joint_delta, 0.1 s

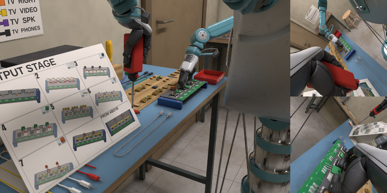R joints 66 40 -92 99 93 -40 -55, 400 -69 38, 9 9 -99, -16 98 7, 14, tips 17 27 106, 17 68 108, 6 44 74. L joints 43 101 -42 133 118 -50 -58, 327 303 247, 17 3 -99, -18 98 0, 35, tips 2 -13 123, 22 -61 125, 3 -66 126. Torso joints 342. Base. Camera -214 893 453, 61 -70 -37, -76 -65 -1

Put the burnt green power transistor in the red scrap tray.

R500500500500500500499494t501505500i501495500m500500500 L501501501501500499501485t504475496i499512495m500509497 B500500500
